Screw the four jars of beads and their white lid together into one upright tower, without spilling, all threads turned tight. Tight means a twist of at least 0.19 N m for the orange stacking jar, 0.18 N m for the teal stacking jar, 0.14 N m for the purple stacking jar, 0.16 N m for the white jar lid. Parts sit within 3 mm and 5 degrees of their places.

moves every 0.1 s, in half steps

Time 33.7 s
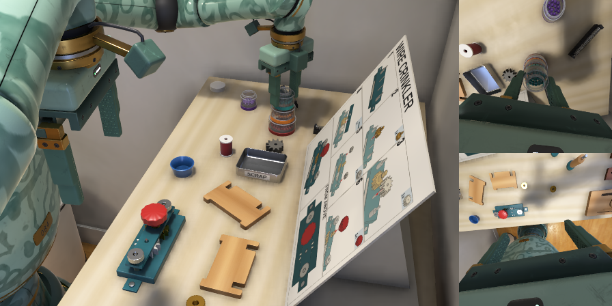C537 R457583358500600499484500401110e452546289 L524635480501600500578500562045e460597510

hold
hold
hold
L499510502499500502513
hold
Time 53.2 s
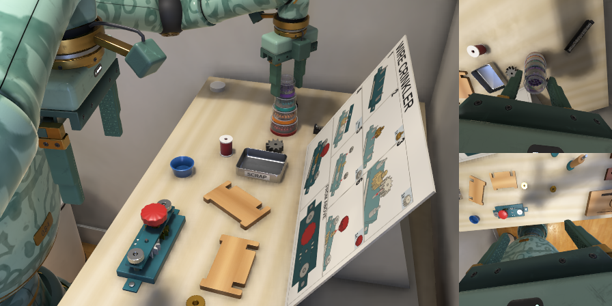C537 R458583358500600499484499401110e452546289 L525629479500600500581500559051e463597508

L500498500500418500500
L499498502501390498500
L497496500501384498500
L498496499500384500500
L500496500500384500500
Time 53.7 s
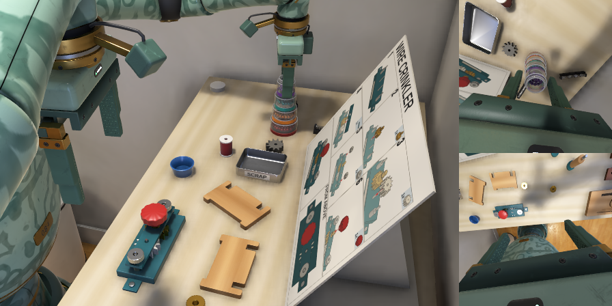C537 R458583358500600499484499401110e452546289 L525628479500600500507500600051e462591511

L500498500500384500500
L497498500501382498500
L497496500501382498500
L500496500500384500500
L500496500498384499500
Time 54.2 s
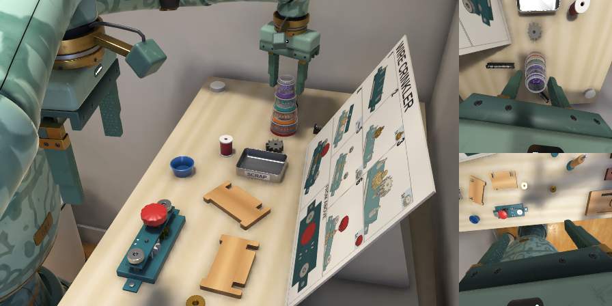C537 R458583358500600499484499401110e452546289 L525628479500600500411500546051e462585513

L499498502500384500500
L497498500500384500500
L500498500500384500500
L498498499500384500500
L497500500500384500500
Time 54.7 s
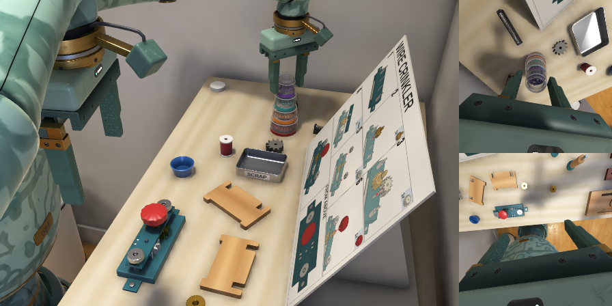C537 R458583358500600499484499401110e452546289 L525627479500600500415500447051e462581514

L498500499500384500500
L500498500500384500500
L500498500500382500500
L499498502501382498500
L498500499500384500500
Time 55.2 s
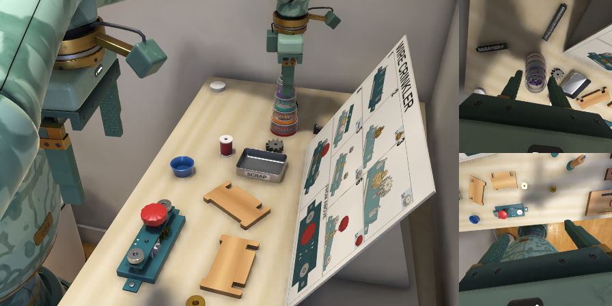C537 R458583358500600499484499401110e452546289 L525627479500600500504500400051e462578514

L498500499500384500500
L500498500500384500500
L499498502500386500460
L499498502500420500460
L497500500500464500460
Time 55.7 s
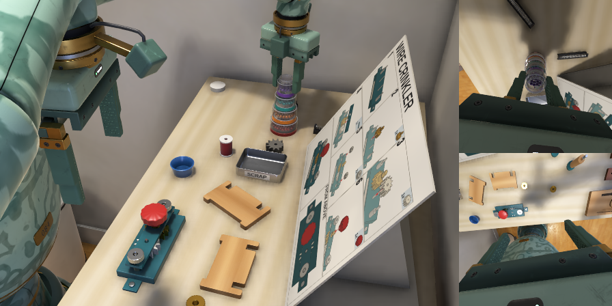C537 R458583358500600499484499401110e452546289 L525627479500600500579500438038e462575515

L498502499500492500490
L500506500500500500490
L500512500500502500490
L500516500
L500518500
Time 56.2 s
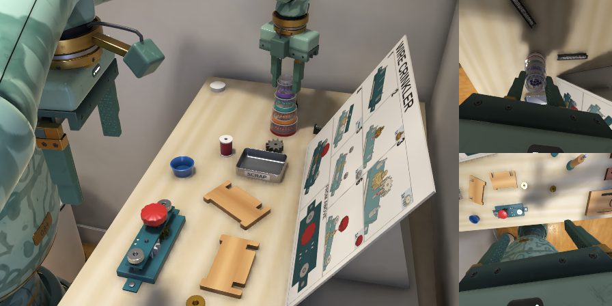C537 R457583358500600499484500401110e452546289 L525627479500600500579500439038e462575515

L500520500
L500522500
L500522500500502500500
L500522500500522500500
L500522500500550500500
L500522500502580501500
L500522500502602501500
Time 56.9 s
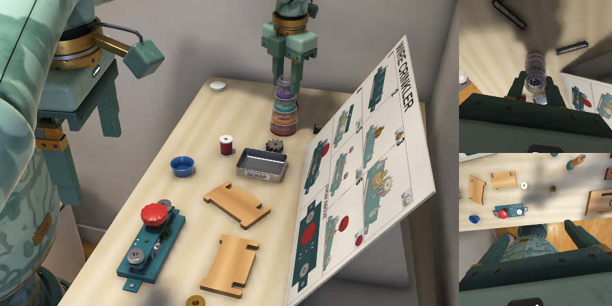C537 R457583358500600499484500401110e452546289 L525627479500600500557500418038e462576514

L500522500500614500500
L500522500500618500500
L500522500500618500500
L500522500500620500500
L500520500502620501500
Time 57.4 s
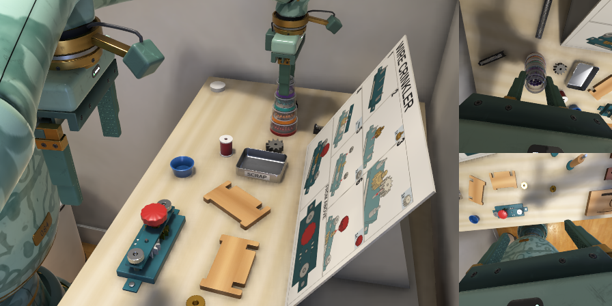C537 R457583358500600500484500401110e452546289 L525628479500600500469500405038e462579514

L499522502502620501500
L500522503500620500500
L500522503500618500500
L500522503502618501500
L502522501502618501500
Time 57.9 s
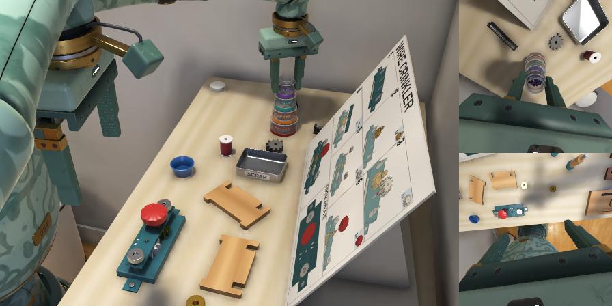C537 R457583358500600500484500401110e452546289 L525628479500600500402500479038e462582514

L500522503500618500500
L502522504500618500500
L503522502500618500500
L503522502502618501500
L503522502500606500500
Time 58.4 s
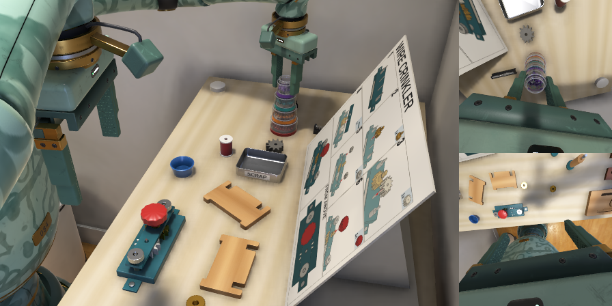C537 R457583358500600500484500401110e452546289 L525628479500600500440500580038e462586513

L503522502500590500500
L503522502500576500500
L503522502500564500500
L504522501500560500500
L503522500502558501500
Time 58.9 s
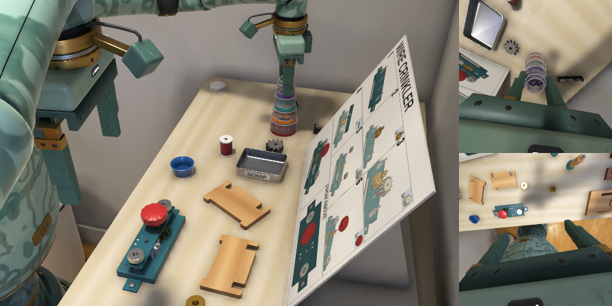C537 R457583358500600500484500401110e452546289 L525628479500600500502500600038e462589512

L503522500502556501500
L501524498500554500500
L498522499500544503500
L497522500500532503500
L499524502500524503500
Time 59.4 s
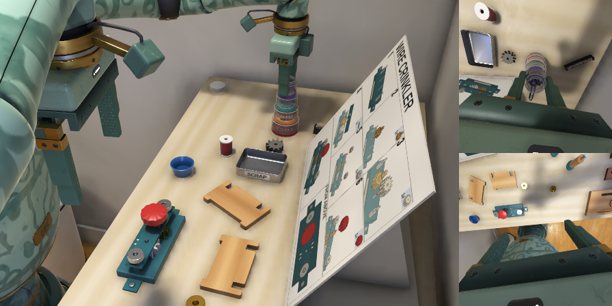C537 R457583358500600500484500401110e452546289 L526628479501600499540500592038e462590511

L502502501500492500500
hold
L502502501500492500500
hold
hold
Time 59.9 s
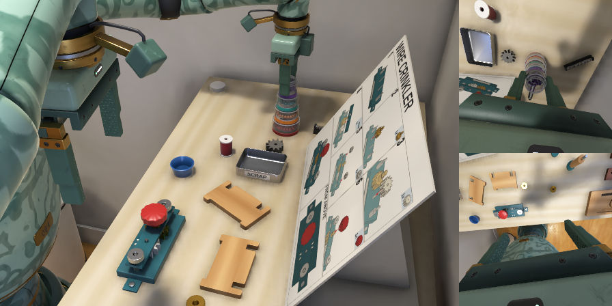C537 R458583358500600499484499401110e452546289 L526628479501600499537500593038e462590511

hold
hold
L497502500500500500515
hold
hold
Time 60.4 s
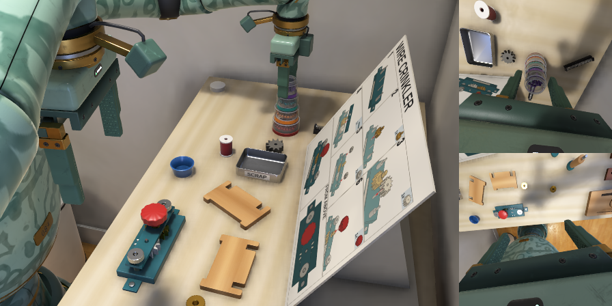C537 R458583358500600499484499401110e452546289 L526628479501600499536500593053e462590511

hold
L500498500
hold
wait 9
L500480500502476501500
L496460502500448503500
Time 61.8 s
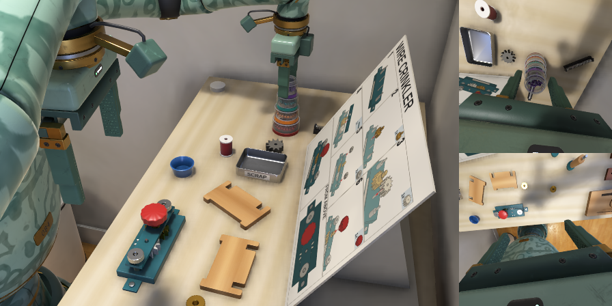C537 R458583358500600499484499401110e452546289 L526628479501600500535500594053e462589511

L480444510502424501500
L457444517502412501510
L428460531500406500500
L408482540500402500500
L399496546500404500500
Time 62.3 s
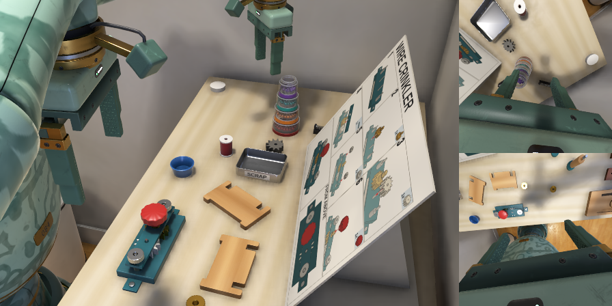C537 R458583358500600499484499401110e452546289 L513616485501600500456500590063e452577521

L400504551499402502500
L413518564499402502500
L430530577500404503500
L450542588500404503500
L466550593500404500500
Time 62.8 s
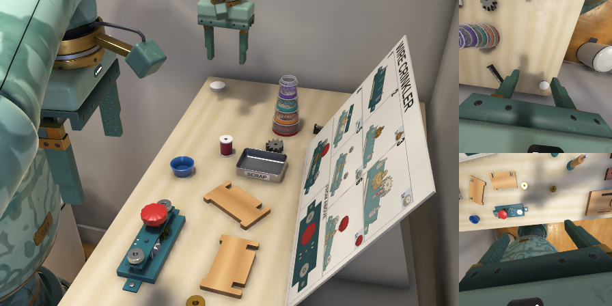C537 R458583358500600499484500401110e452546289 L494621500500600500405500532063e427567531

L475554594501404498500
L478554594503404500500
L480554578502404501500
L485556559500408500500
L491550531501418498500e500504500
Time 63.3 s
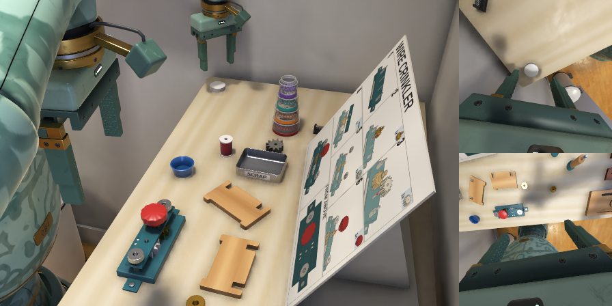C537 R458583358500600499484500401110e452546289 L488637523499600499419499441063e419563532

L496540512503436500500e504512501
L500522500503464500500
L498508499500486500500
L498500499500498500500
hold
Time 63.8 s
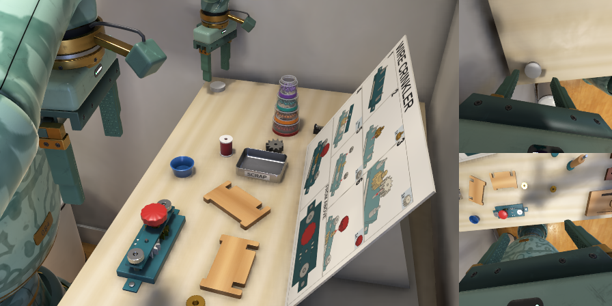C537 R458583358500600499484499401110e452546289 L487643525499600500441500419063e419564532

hold
hold
hold
L499516502
L496532505500500497500
L496540505
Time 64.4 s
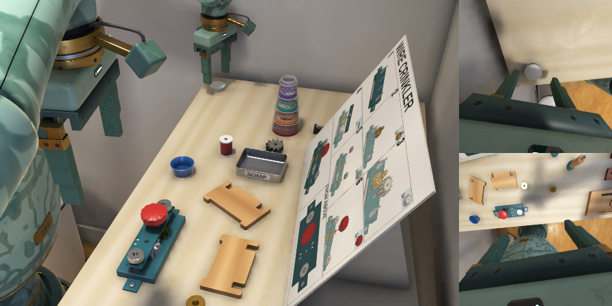C537 R458583358500600499484499401110e452546289 L488646525500600500441500420063e420565532

L498536503501500498492
L500528500
L500518500500500500500
L498508499
hold
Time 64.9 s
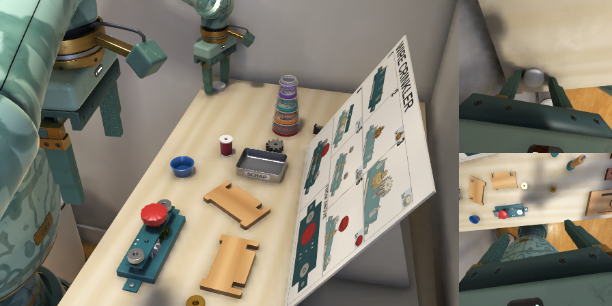C537 R458583358500600499484499401110e452546289 L487652526500600500441500420055e422566532

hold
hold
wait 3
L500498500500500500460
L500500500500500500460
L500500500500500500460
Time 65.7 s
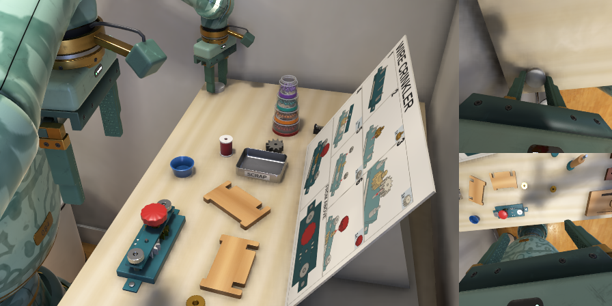C537 R458583358500600499484499401110e452546289 L487652526500600500441500420038e422566532

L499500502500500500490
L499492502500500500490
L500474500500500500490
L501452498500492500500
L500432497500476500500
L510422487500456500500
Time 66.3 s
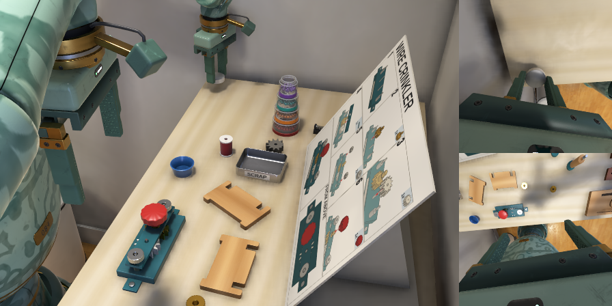C537 R458583358500600499484499401110e452546289 L488644525501600500447501415038e419564532

L527420468499442502500
L543428447499434502500
L555444432500432500500
L562456424500430500500
L567462420500430500500
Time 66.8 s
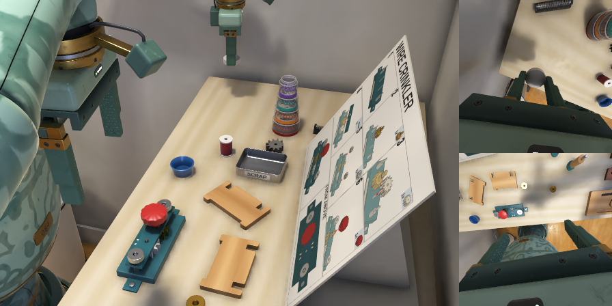C537 R458583358500600499484499401110e452546289 L497628514500600500495500400038e428568531

L567462420500430500500
L566462422500430500500
L566462422501430498500e589522460
L564462421501430498500
L560462425501430498500
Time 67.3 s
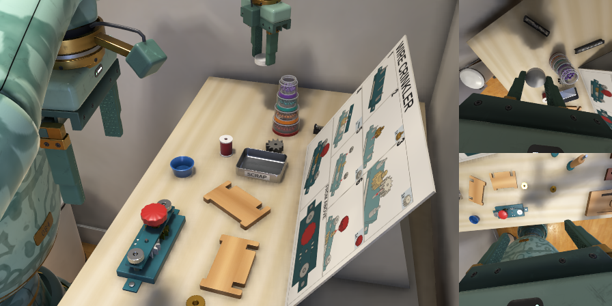C537 R458583358500600499484499401110e452546289 L516617492500600500559500420038e451576522

L553468435500430500500
L542474449500434497500
L528482464500444497500
L517488478500460497500
L507494491500480500500
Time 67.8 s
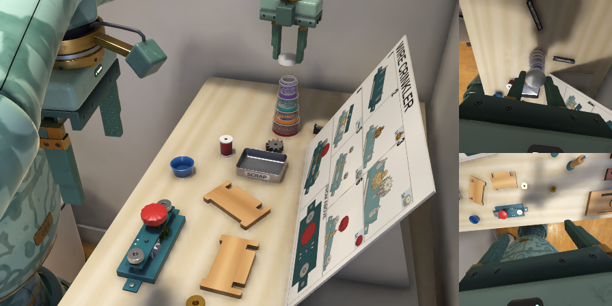C537 R458583358500600499484499401110e452546289 L525611480500600500591500458038e464574513

hold
L498500499
hold
hold
hold
hold
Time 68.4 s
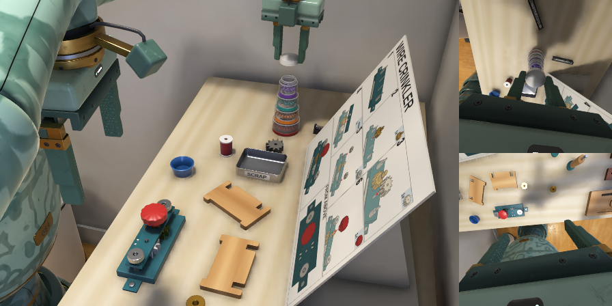C537 R458583358500600499484499401110e452546289 L526611479500600500593500463038e464574513

L499504502
L498516499
L501530496498500499500
L500534497
L498530499
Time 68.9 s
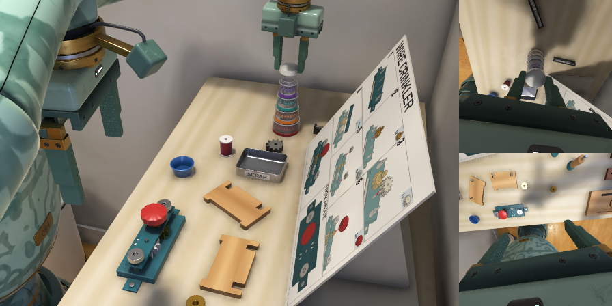C537 R458583358500600499484499401110e452546289 L526617479500600500593500463038e464576513

L500522500
L500516500
L498512499
L497512500
L499510502
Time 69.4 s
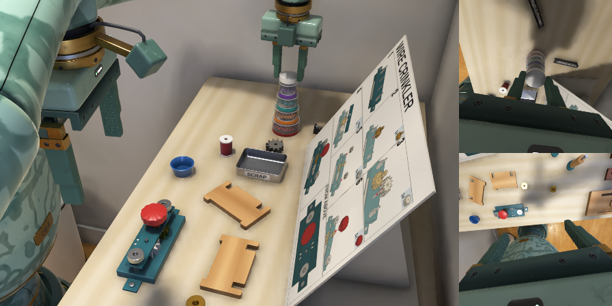C537 R458583358500600499484499401110e452546289 L526621479500600499593499463038e463578513

L500510500500508500500
L500512500500532500500
L500510500500560500500
L500510500500586500500
L500510500500604500500
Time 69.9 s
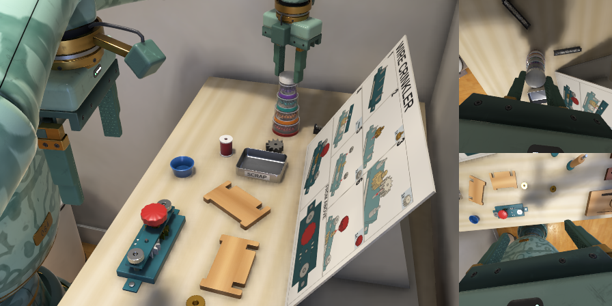C537 R458583358500600499484500401110e452546289 L526621479500600500566499425038e463579513

L500510500500612500500
L500510500500614500500
L500510500500616500500
L498508499500614500500
L498508499502614501500
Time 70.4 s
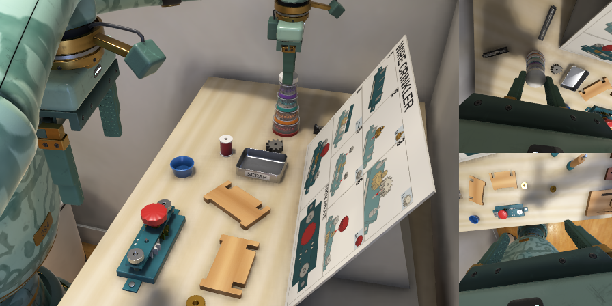C537 R458583358500600499484500401110e452546289 L526621479501600500481500402038e463583512

L498510499502614501500
L498510499499614502500
L498508499499614502500
L498510499502614501500
L500510497502614501500
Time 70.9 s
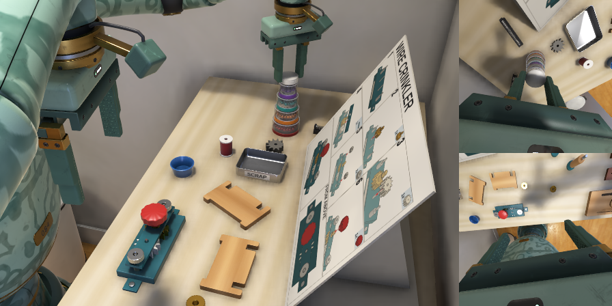C537 R458583358500600499484499401110e452546289 L526621479501600500407501464038e464587511

L498510499500612503500
L498510499500616503500
L498510499500614500500
L498508499502612501500
L498510499500612503500
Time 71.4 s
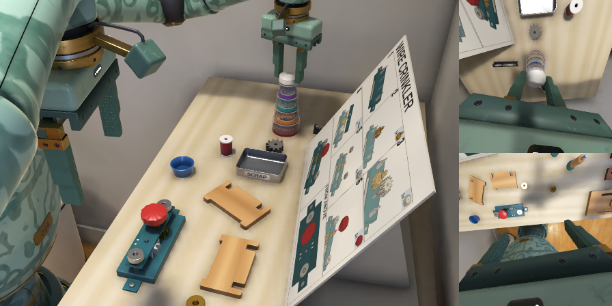C537 R458583358500600499484499401110e452546289 L526621479501600500426501567038e464592508

L498510499500614503500
L498510499502614501500
L498508499502616501500
L498510499500614503500
L498510499500614503500
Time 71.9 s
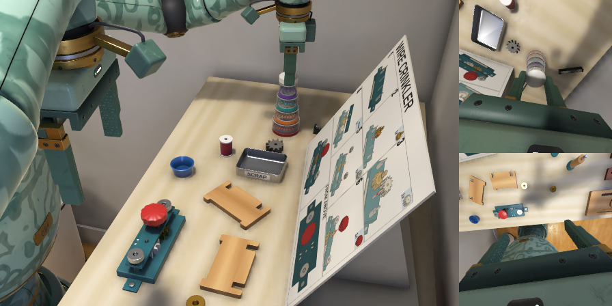C537 R458583358500600499484499401110e452546289 L526621479501600500517500599038e465597505

L498510499502612501500
L498510499502612501500
L497510500499602502500
L499510502499582502500
L500508500502546501500
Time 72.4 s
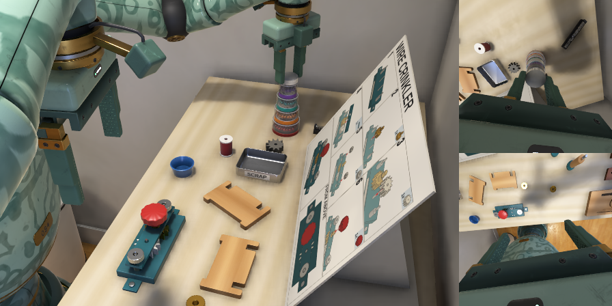C537 R458583358500600499484500401110e452546289 L526622479501600499585500553038e465599504

hold
hold
L497508500500500500513
hold
L500506500
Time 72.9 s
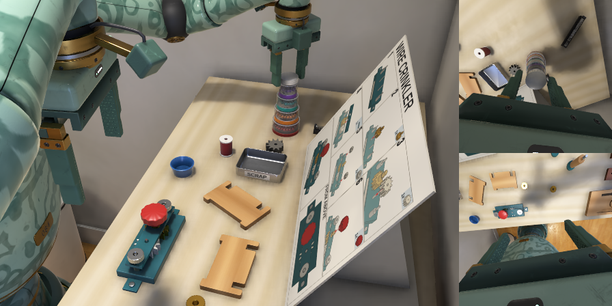C537 R458583358500600499484499401110e452546289 L526623479500600500586500551051e465599504

hold
hold
L498498499500468500500
L500498500500422500500
L499498502501392498500
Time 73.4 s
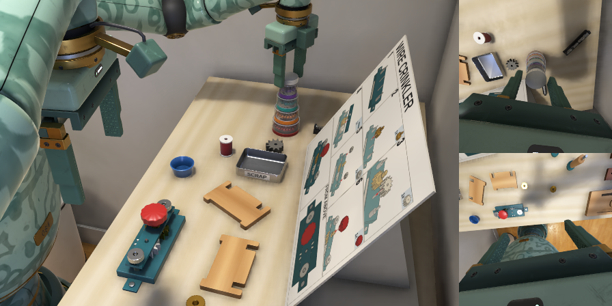C537 R458583358500600499484499401110e452546289 L526623479500600500563500577051e465597505

L499496502501384498500
L498496499498384499500
L500496500498384499500
L500498500500384500500
L499496502500384500500
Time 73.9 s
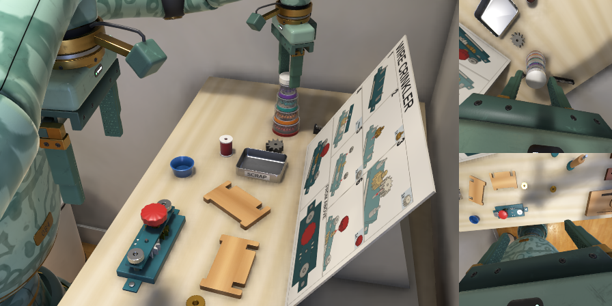C537 R458583358500600499484499401110e452546289 L526622479500600500465500594051e464589510

L497496500498386499500
L498496499500384497500
L500498500500384500500
L500498500500384500500
L499498502500384500500
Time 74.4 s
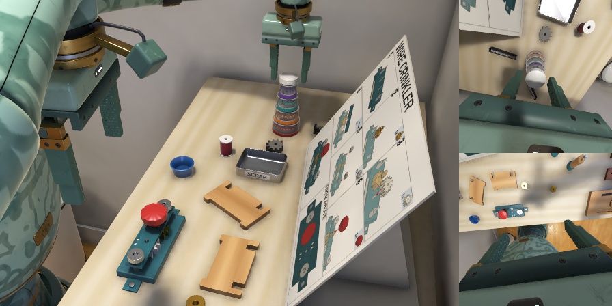C537 R458583358500600499484499401110e452546289 L526622479500600500404500527051e463583512

L497498500500384500500
L498498499500384500500
L498500499500384500500
L500500500500382500500
L499500502500384500500
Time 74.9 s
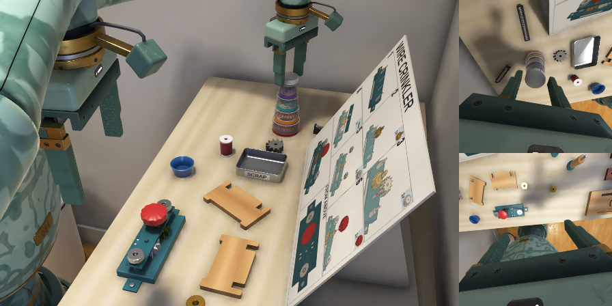C537 R458583358500600499484499401110e452546289 L526622479500600500437500423051e463578513

L499498502498384499500
L498498499500384497500
L498498499500384500500
L498498499500384500500
L500500500500382500500
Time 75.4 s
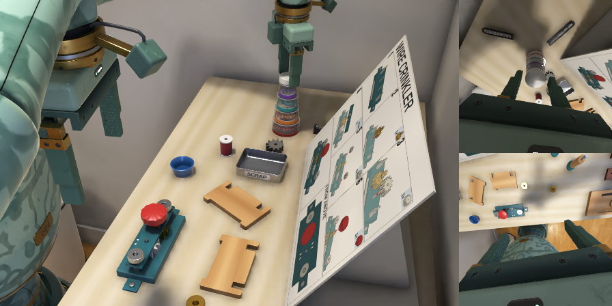C537 R458583358500600499484499401110e452546289 L526622479500600500536500407051e463574514

L499500502500386500460
L499498502500418500460
L498498499500462500461
L498500499
L498504499
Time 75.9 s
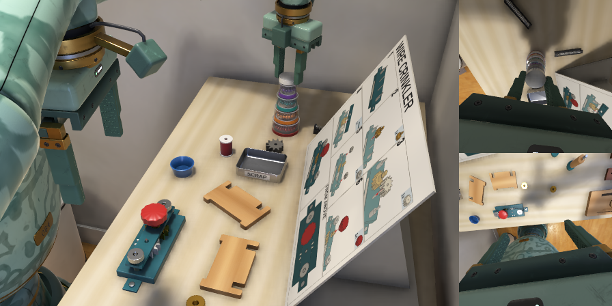C537 R458583358500600499484499401110e452546289 L526622479500600500575500433038e463572514

L500510500
L500516500
L500518500
L500520500
L500522500
L499522502500502500500
L499522502500520500500
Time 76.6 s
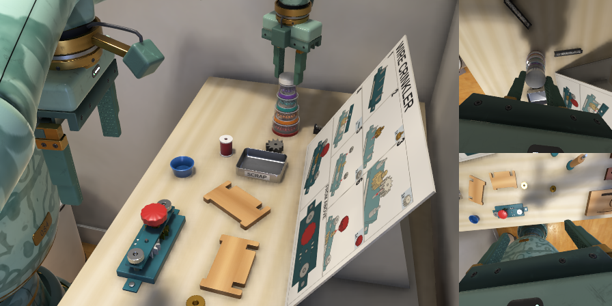C537 R457583358500600499484500401110e452546289 L526622479500600500575500433038e463573514

L500524500499546502500
L500524500499578502500
L500522500499602502500
L500522500499614502500
L500522500499616502500
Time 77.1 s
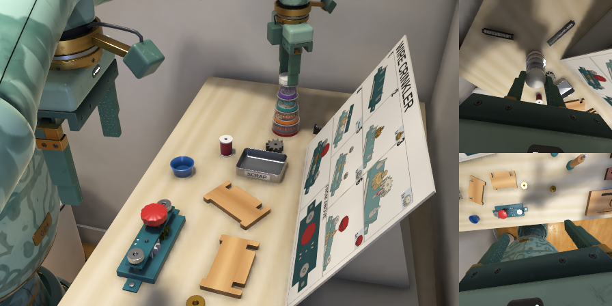C537 R457583358500600500484500401110e452546289 L526622479501600500515500401038e463575514

L500522500500620500500
L500522500500618500500
L500522500500618503500
L500522500500618503500
L498522499500620503500
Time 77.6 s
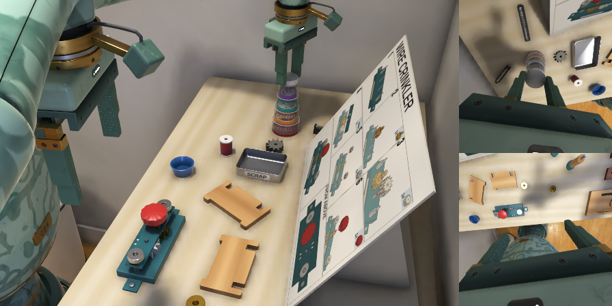C537 R457583358500600500484500401110e452546289 L526622479501600500422501437038e463578513

L498522499502620501500
L498522499502618501500
L500522500500618503500
L500522500500620503500
L498522499502620501500
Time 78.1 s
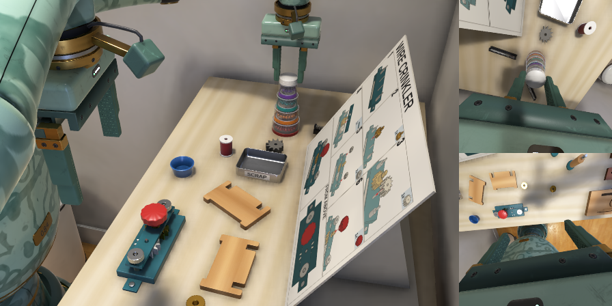C537 R457583358500600500484500401110e452546289 L526622479501600499406501535038e463582513

L498522499502618501500
L498522499502616501500
L498522499500608503500
L498522499500594503500
L498522499500576503500
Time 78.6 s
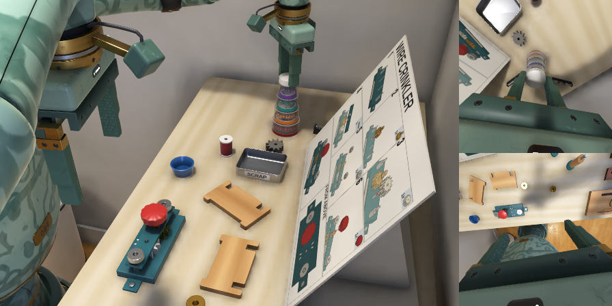C537 R457583358500600499484500401110e452546289 L526622479501600500475501597038e463586511

L498522499502568501500
L500524500502562501500
L499524502502556501500
L502502501500500500500
hold
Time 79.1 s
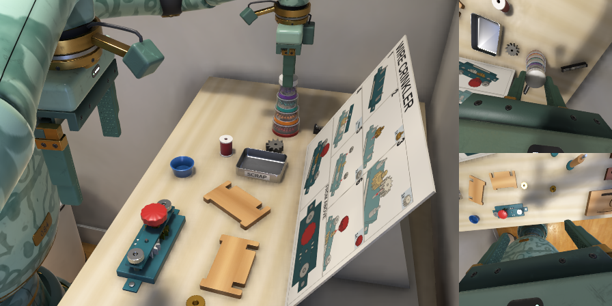C537 R457583358500600500484500401110e452546289 L526622478502600499519501598038e463588511

hold
hold
hold
L499502502500500500515
hold
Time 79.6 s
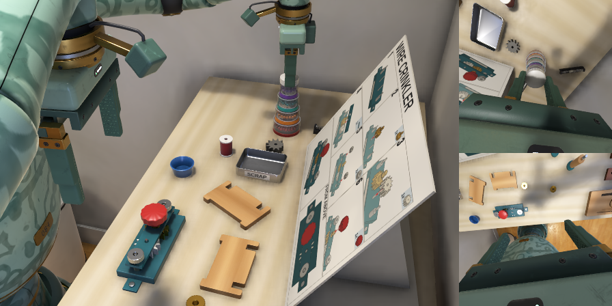C537 R458583358500600499484499401110e452546289 L527622479502600499508501600049e463587511

hold
L500488500500502503500
L500472500
L496452499500500503500
L491434498
